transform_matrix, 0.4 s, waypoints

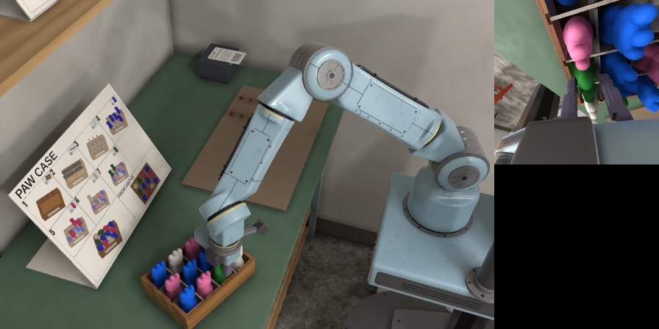R 484 337 881, 2 -1 -100, 91 -41 2, 32. Base. Camera 202 998 1866, 24 -69 -68, -94 -34 1
matrix: 0.409 0.912 0.019 0.484 0.912 -0.409 -0.008 0.337 0.001 0.021 -1.000 0.881; gripper: 0.032
base: 0.000 0.000 0.000

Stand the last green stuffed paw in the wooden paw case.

matrix: 0.409 0.912 0.020 0.484 0.912 -0.409 -0.007 0.333 0.001 0.021 -1.000 0.944; gripper: 0.071
